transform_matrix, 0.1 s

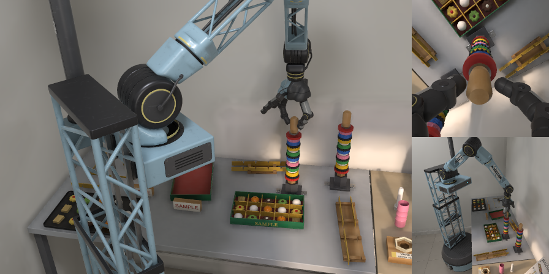R 699 155 1091, 1 0 -100, -16 99 -1, 37, tips 0 -31 175, 30 125 157, 0 29 178, -30 125 157. Base. Camera -409 -1048 2009, 44 74 -51, 84 -54 -6
matrix: -0.987 -0.159 0.007 0.699 -0.159 0.987 -0.005 0.155 -0.007 -0.006 -1.000 1.091; gripper: 0.037; thumb: 0.000 -0.031 0.175; index: 0.030 0.125 0.157; middle: 0.000 0.029 0.178; ring: -0.030 0.125 0.157
base: 0.000 0.000 0.000

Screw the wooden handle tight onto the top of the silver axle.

matrix: -0.837 -0.547 0.000 0.699 -0.547 0.837 -0.002 0.155 0.001 -0.002 -1.000 1.091; ring: -0.030 0.124 0.157
